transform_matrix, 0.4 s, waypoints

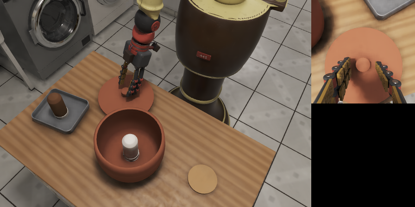R 468 -216 75, 31 -15 -94, -44 -90 0, 56. Camera 989 115 864, -52 -21 -83, -42 91 4
matrix: 0.842 -0.440 0.313 0.468 -0.414 -0.898 -0.148 -0.216 0.346 -0.005 -0.938 0.075; gripper: 0.056

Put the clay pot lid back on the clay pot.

matrix: 0.847 -0.434 0.308 0.475 -0.408 -0.901 -0.149 -0.220 0.342 0.000 -0.940 0.052
